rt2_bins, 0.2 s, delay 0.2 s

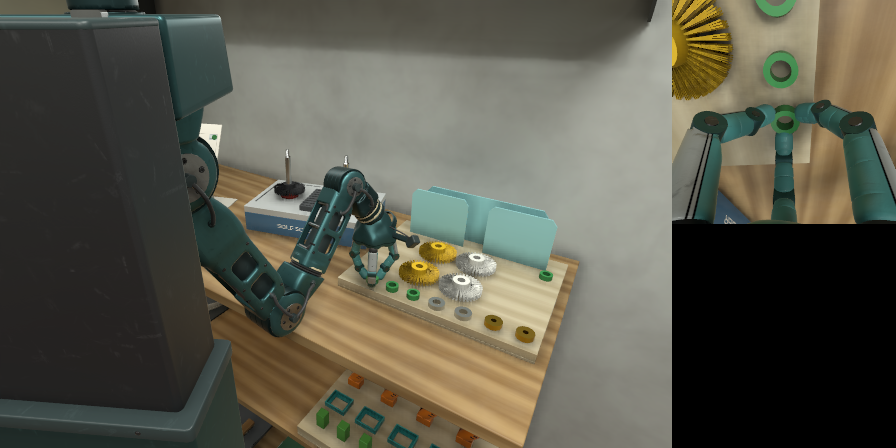R 388 -272 839, 0 0 -100, -46 89 0, 21, tips 0 -18 151, 18 10 151, -15 9 151. Base. Camera -393 -259 1366, 89 8 -45, 9 -100 0

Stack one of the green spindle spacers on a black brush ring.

0 151 141 146 127 126 140 243 128 128 128 128 128 128 128 128 128 128 128 128
